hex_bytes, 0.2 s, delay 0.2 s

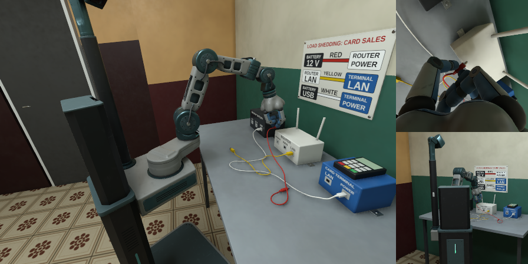R 367 356 835, 27 96 -5, 34 -15 -93, 4, tips 0 -23 158, -22 0 96, 0 1 150, 16 0 128. Base. Camera 497, -4 39 92, 99 10 0

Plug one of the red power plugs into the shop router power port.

8647AA8307D780F839FFF800800800800800800800800800800800800800800800
